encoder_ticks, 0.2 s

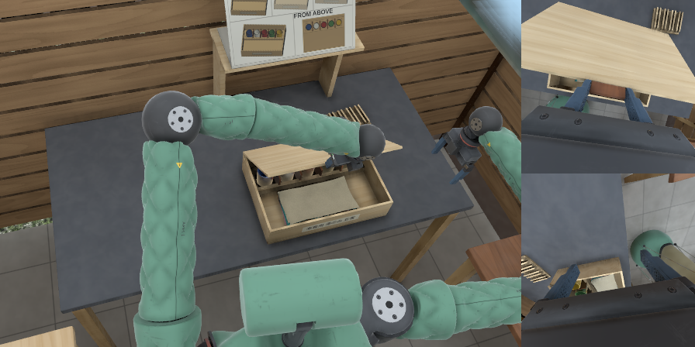R joints 97 107 -88 112 -77 97 -80, 453 -724 212, 1 21 -98, -100 5 0, 110. L joints 129 -10 -102 103 -77 71 -74, 511 -361 305, 37 -2 -93, -5 -100 0, 60. Torso joints 582. Base. Camera -148 207 1450, 50 -24 -83, -34 -94 7
3153,3261,1048,3321,1173,3151,1138,110,3516,1935,886,3214,1175,2854,1205,60,582,0,0,2048

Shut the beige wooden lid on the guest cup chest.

3153,3261,1048,3321,1173,3151,1138,110,3513,1925,882,3236,1168,2842,1236,54,582,0,0,2048
